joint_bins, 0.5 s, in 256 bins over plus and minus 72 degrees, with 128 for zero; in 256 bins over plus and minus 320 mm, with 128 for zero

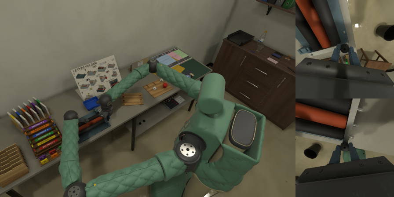R joints 88 18 -96 99 -93 83 75, 716 120 892, -1 1 -100, 10 -99 -1, 26. L joints 86 55 -93 99 -94 85 -95, 802 349 893, -1 1 -100, -66 76 1, 26. Torso joints 637. Base. Camera 107 756 2052, 29 -63 -72, -86 -50 9

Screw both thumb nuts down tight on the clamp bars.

126 128 130 128 126 130 228 0 128 128 128 128 128 127 43 1 128 128 128 128
